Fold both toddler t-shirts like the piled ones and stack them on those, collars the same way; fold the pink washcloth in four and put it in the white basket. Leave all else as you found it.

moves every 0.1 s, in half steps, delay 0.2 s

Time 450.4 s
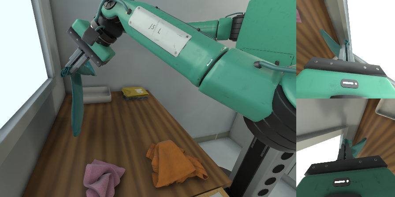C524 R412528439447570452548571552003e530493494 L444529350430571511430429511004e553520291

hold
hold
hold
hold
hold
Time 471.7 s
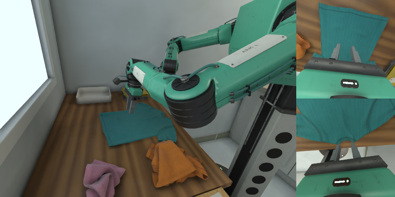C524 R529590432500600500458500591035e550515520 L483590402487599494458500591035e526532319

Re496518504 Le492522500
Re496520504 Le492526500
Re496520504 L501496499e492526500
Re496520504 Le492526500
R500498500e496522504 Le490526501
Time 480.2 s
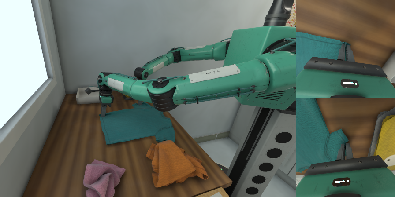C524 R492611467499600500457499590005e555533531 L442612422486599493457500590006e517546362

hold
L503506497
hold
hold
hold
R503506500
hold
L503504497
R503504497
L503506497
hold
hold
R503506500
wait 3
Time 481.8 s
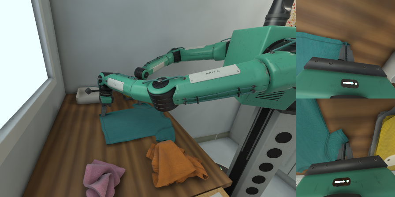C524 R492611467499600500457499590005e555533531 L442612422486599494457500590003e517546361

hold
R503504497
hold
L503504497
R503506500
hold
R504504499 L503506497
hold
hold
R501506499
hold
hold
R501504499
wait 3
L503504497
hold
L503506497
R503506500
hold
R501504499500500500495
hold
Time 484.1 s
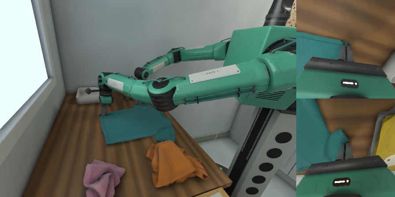C524 R492611467499600500457499590005e555533531 L442612422485599494457500590003e517546361

hold
hold
hold
R503506497
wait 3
R504496496 L503500497
R507486490 L504496496501500501500
R507476487 L503492494
R507470484501502499500 L504486493
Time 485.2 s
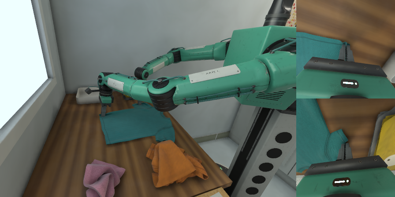C524 R492611466499600500457499590003e555533531 L442612422486599493457500590003e517547360

R509468483 L504484493503502500500
R510468479 L504484493
R511468477 L506486492
R513470476501502501500 L506484492501502501500
R513470473 L506486492
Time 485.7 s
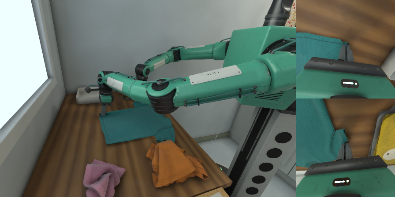C524 R494603461500600501457499590003e554530530 L443609420485599495458498591003e517546356

R513470470503502500500 L507486490504500501500
R514470469504500501500e482484479 L507486490508500503500
R517472466507500501500e480482477 L504486487510500504500
R517472461507500504500e478486472 L506486489510500504500
R520474458507500504500e479486473 L507488487510500504500
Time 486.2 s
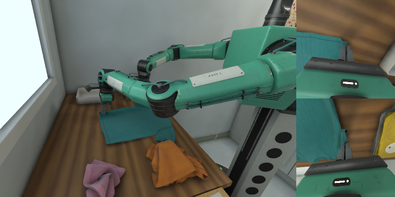C524 R497596455499600504458496591003e551526527 L444606418483599499459494591003e517547349

R522478456508500503500e478488469 L509490486511500506500
R522482456508500503500 L507490484511500506500
R522486453508500503500 L507492484511500506500
R522494453507500504500 L507496484510500504500
R523506452507500504500 L509504486510500504500
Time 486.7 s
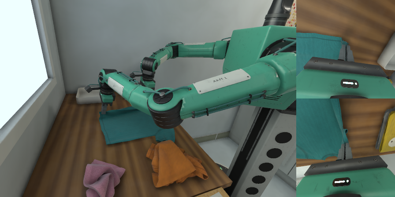C524 R502590444496599511459488590003e545523519 L445604415479597508459483590003e518550338

R523514452507500504500 L507506484511500506500
R524522451507500504500 L509510486511500506500
R523526452507500504500 L507510484510500504500
R522528456506500503500 L507510487510500504500
R519526462506500503500 L506510489510500504500
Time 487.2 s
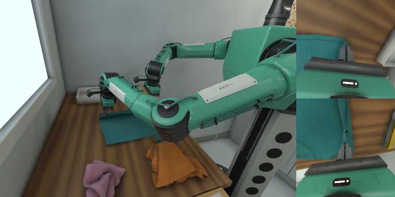C524 R508594431492598517459481589003e540525507 L447605411475595518460473588003e521554329

R517526469506500503500 L506508492510500504500
R514524472506500503500e489508460 L506506492510500504500
R514522475506500503500 L504504493507500504500
R513522476506500503500 L504504493507500504500
R511522480506500503500 L504504496507500504500
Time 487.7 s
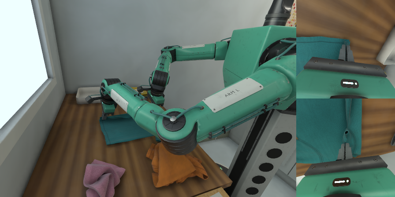C524 R512601422490597523460475588003e537529497 L448608408471592526461464585003e525558323

R510520485506500503500 L504502496507500504500
R510520487 L503500497506500503500
R507516490503500503500 L504502496504500501500
R503508494 L503500500504500501500
hold
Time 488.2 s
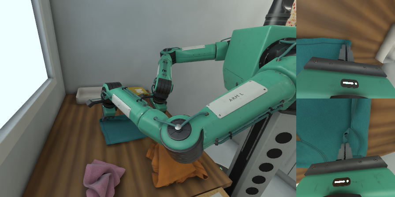C524 R514607417488596527460470587003e536532490 L448609407469590531462459583003e527560319

hold
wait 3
R503500503 L503498503
hold
L503498503
hold
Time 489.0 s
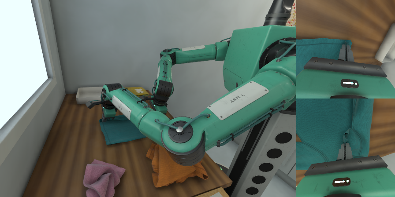C524 R514608417488595528461470587003e536533490 L449610407468589532463457582003e527560319

hold
R503498500499500499510 L501498501497500500510
R503498500497500497509 L503498500496500499508
R503498500496500499500 L503496500496500499500
R503498500497500500504 L504496499496500499506
R503498497497500500500 L503498497496500499500
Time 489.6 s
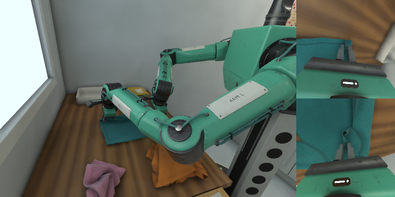C524 R514608416489596526460472587012e536533491 L449610407469590530462459583011e527560320

R504498496496500499500 L504498496494500497507
R504498496494500497500 L504498496490500496500e489486511
R506498494492500497500 L506498494487500493500
R507498490490500496500 L507498490484500493500
R509498486489500494500 L510498487484500493500
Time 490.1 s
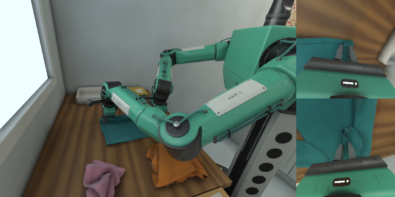C524 R515608415490597522460476588017e537534492 L449610406472593523461467586018e525557322

R510498485489500494500 L510498485482500493500
R509498483487500496500 L509496483482500493500
R509500483487500496500 L509496483483500491500
R511500483490500496500 L510498482484500493500
R510498482490500496500 L511498483486500494500
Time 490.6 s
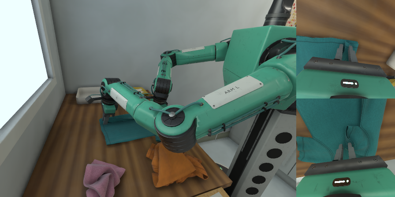C524 R517608411495599511459488590017e538536494 L451609402479597509459483590018e522554325

R511498480492500497500 L511498483487500496500
R510498482492500497500 L509498483489500494500
R511498480492500497500 L510498482489500494500
R511498480493500496500 L511496483490500496500
R511498477493500496500 L513496479490500496500
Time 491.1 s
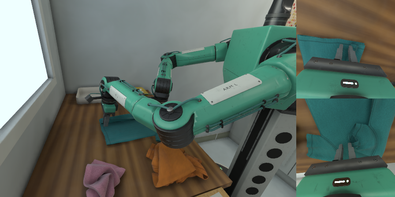C524 R519608406498600504459496591017e538539494 L453610397484599498459495591018e521552326

R510492476 L513490476
R511486475e493492482 L514484475
R513476473 L516476470
R513472470499500501503 L519472468
R513472470 L520470466
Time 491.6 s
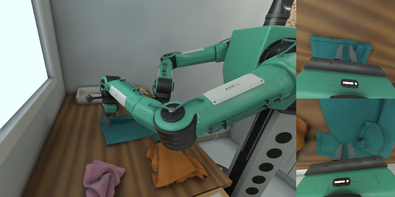C524 R522605399500600501459500591017e537539489 L456607390486599494459500591018e522551320

R513474468500500500505 L520474466500500500506e507488465
R513478468 L520478466e507486465
R513482468500500500505 L521480465500500500506
R513484465 L523482463
R513484462500500500505 L524482462499500501506
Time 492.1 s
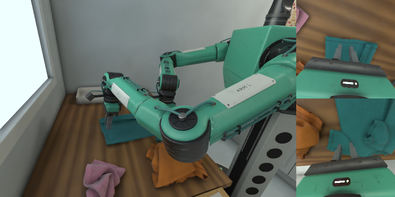C524 R525599390500600500459500591030e536537482 L461601381486599494459500591029e525548309

R513484459 L526484461
R513486462 L523486463
R510492476 L516490476
hold
hold
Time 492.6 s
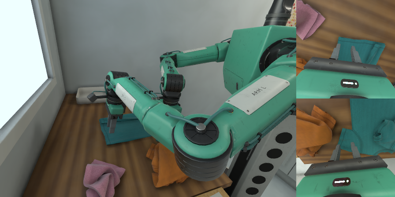C524 R527596380500600501459499591035e535536473 L466597371485599494458500591035e529547300

hold
R501506501499508501500 L501508499
R503516500499516501500 L503518494
R501524501500524500500 L501524493500500497500
R503526503500528500500 L500526494
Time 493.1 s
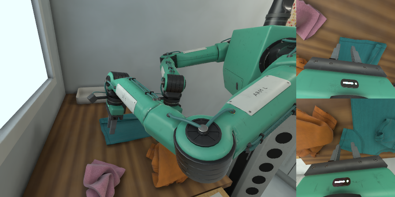C524 R527598381500600500464500593035e535538473 L466600371485599493459500591035e530548299

R503526503499532501500e506518500 L501528496500500500500
R503526503499534501500e506518500 L503528494
R503526500500534500500e507520499 L503526497
R503526500500532500500 L501524499
R501524501499520501500 L503520500
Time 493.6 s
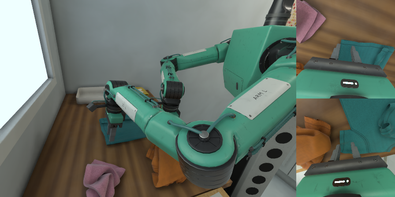C524 R527606381500600500495500600035e537543473 L466608369486599493459500591035e531550299

R501520501 L503518500
R501514501 L501512501
R501510501 L501508501
L501504501
hold
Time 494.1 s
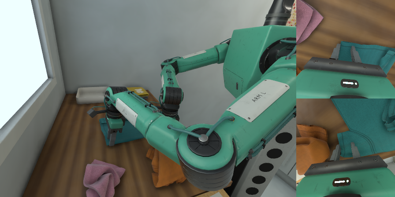C524 R527611381500600500501501600035e538546473 L466612369486599493459500591035e532552300

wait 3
R501500501 L503498500
R501502501 L503500500
R503504500 L501504501
R503504500 L501504501
R503506503 L501506501
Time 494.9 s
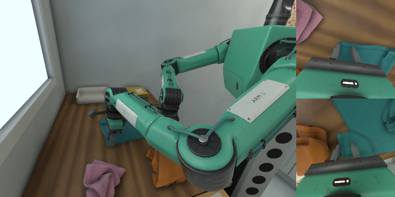C524 R527611381500600499501501600035e538547473 L466613369486599493459500591035e532553300

hold
R501504501
L501504501
R501504501500500500494 L501504499499500499494
hold
hold
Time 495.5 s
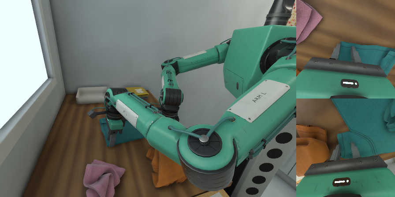C524 R527612381499600499501501600035e538547473 L466613369486599494459500591035e532553300

hold
R503504503500500500495 L503504500500500500495
hold
hold
L503506500
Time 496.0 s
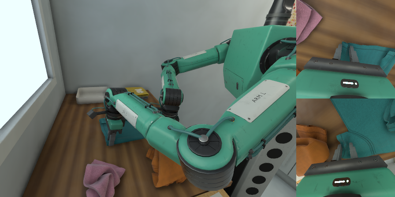C524 R527612381499600499501501600024e538547473 L466613369486599494459500591024e532553300

R501504501501500499495 L503506500497500500495
L503504500
hold
hold
R503504503500500500495 L501506499500500500494
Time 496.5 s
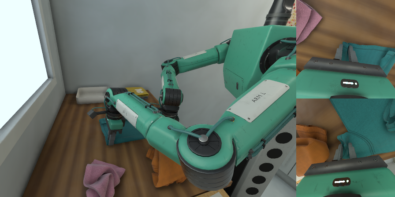C524 R527612381500600500501500600020e538547472 L466613369486599494459500591020e532553300

hold
hold
R501504501 L503504500
R501504501500500500495 L503504500499500499496
hold
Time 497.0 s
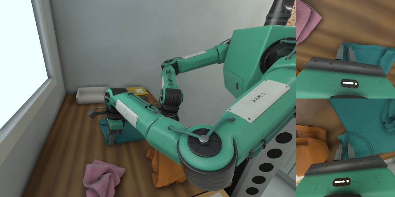C524 R527612381500600500501500600010e538547472 L466613369486599494459500591011e532553300

hold
hold
R503504503500500500497 L501506499499498499496
hold
L503504497
L503504497499500501500
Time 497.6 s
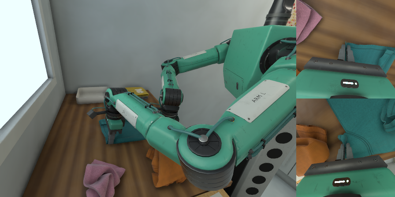C524 R527612381500600499501501600006e538547472 L466613369487599494459500591005e532553300

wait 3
L503506500
hold
hold
L501504499
hold
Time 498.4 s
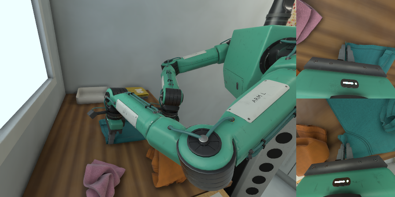C524 R527612381500600499501501600006e538547472 L466613369486599494459500591005e532553300

hold
hold
hold
L503506500
hold
hold
L501504499
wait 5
L503506500
hold
hold
L501504499
R501506501
hold
R501504501
hold
L503506500
hold
hold
L501504499
hold
hold
hold
hold
L503506500
hold
hold
L501504499
hold
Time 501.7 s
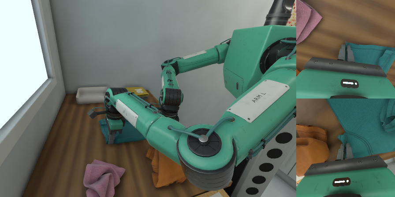C524 R527612381500600500501500600006e538547472 L466613369486599494459500591005e532553300

hold
hold
L501506499
hold
L503504500
hold
hold
L501506499
hold
L503504500
hold
hold
L501506499
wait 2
R501502501
R503498503500502500500 L503504500
R501496504
R501492504500500500495 L501502499
R500486506500496500500 L503500500
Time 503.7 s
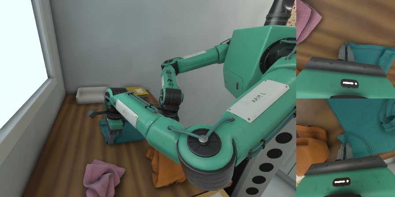C524 R527611381500600500501500600005e538547473 L466613369486599494459500591005e532553300

R499482507500492500500 L503498500496500499500
R494476514497488500500 L501494501
R493470521497486500500 L501488504494500497500
R491468528497484500500 L501484507493498499500
R491470531497484500500 L500484508493500499500
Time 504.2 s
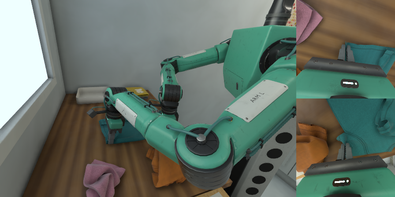C524 R526606384500600498492502600003e537544476 L466611369488599490459504591005e531552301

R488472534494480500500 L499488510492500497500
R487474535493478499500 L499492510490500496500
R486478540492476497500 L499492510489500494500
R483480542492476497500 L497494511489500494500
R480482545490474496500 L497494511486500494500
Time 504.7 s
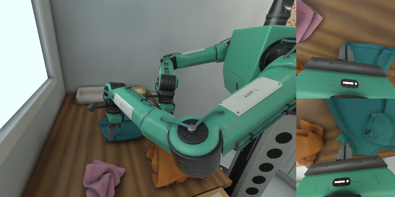C524 R522600392502600493475507597003e537540487 L465609371491598483459512590005e527551307

R481488547490474496500 L496496513486500494500
R481496547490474496500 L497496511487500496500
R483502545490474496500 L498498513487500496500
R484510544492476494500 L497500511486500494500
R483516542492476494500e514504534 L497500511487500493500
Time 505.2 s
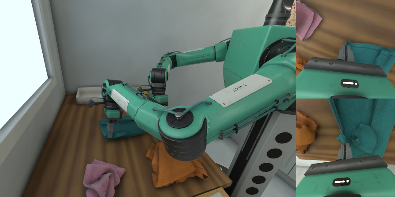C524 R517597404508599485454517587003e541539500 L464609374496596472460524588005e523550316

R483518539492476494500 L499500510489500494500
R487516532492478494500 L500500508487500496500
R493518527493480496500 L500502508489500497500
R493518524494484497500 L499502507492500497500
R493516518496486496500 L499502504493500496500
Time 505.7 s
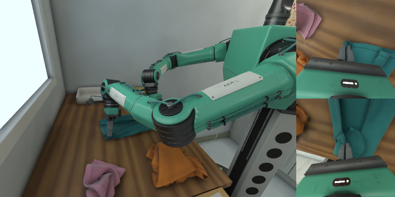C524 R513602413516597480438525575003e544541507 L463610376500592461461536585005e520549325

R494514514496488496500 L500502503493500496500
R497514511496490496500 L501502504494500497500
R499512510497492497500 L503500503496500499500
R500506506499494499500 L501500501
hold
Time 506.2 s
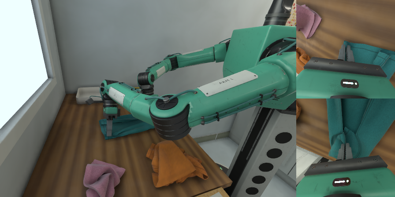C524 R511606417522595479432530567003e545544509 L462610377503590456462542583005e519549329

hold
hold
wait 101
R501498501500500503510 L501496501501500501500
R501498501501500504507 L501496501504500501505
R501498501504502504500 L501498501506500503500
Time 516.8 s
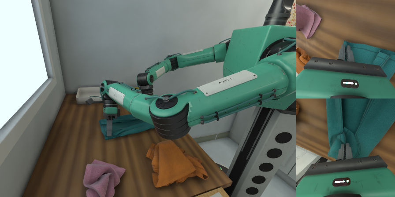C524 R511607417521595479431530566013e546544509 L462610378503590456462541583005e519549330

R501498501504502504505 L501498501506502503505
R500500503 L501498501506502503500
R500500503503500503508 L501496504506500503503
R499500504506502506500 L501498504508500506500
R499498504507502507500 L500498506511500506500
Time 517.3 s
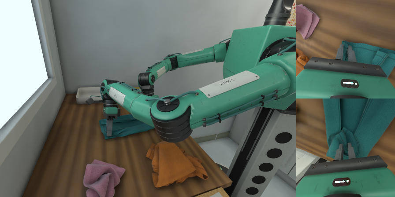C524 R510607418518597482431525568018e545543509 L462610378500592461462536585018e520549327

R500498506508502509500 L500498506516500507500
R499498507511502511500 L499496507520500509500
R497500508513502513500 L499498507523500511500
R496500507513502513500 L497498508523500511500
R496500510511502511500 L499498510521500510500e512504472
